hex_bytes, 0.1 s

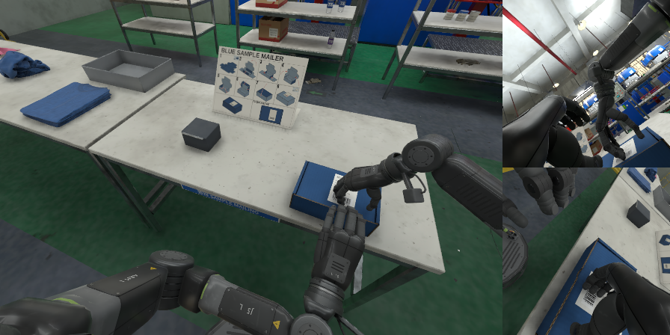R 292 507 323, 18 98 -8, -89 20 42, 54, tips 15 12 124, 21 81 125, 4 81 125, -12 83 122, -28 85 110. L 208 432 212, 38 47 80, -23 88 -41, 56, tips 15 -11 125, 21 -82 126, 4 -82 126, -13 -83 121, -28 -85 109. Base. Head 7 46. Camera 1405, 0 74 67, 100 0 0

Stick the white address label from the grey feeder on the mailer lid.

7F67DC78A8008008006A98008008008008008008008008008008008008008008008027FF8088008008006BD800800800800800800800800800800800800800800800800800800800800
